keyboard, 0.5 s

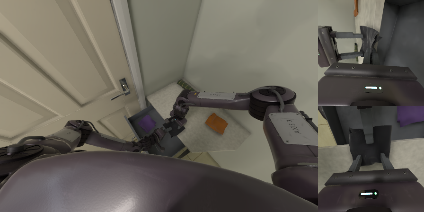R 121 699 298, 0 100 0, -58 0 81, 57. L 77 724 267, 76 35 55, -28 94 -20, 4. Base. Head 9 57. Camera 1530, 0 84 54, 100 0 0

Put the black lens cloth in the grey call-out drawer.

R> d59 r42 w6 e12 L> a14 r23 s9 k6 j8 x3
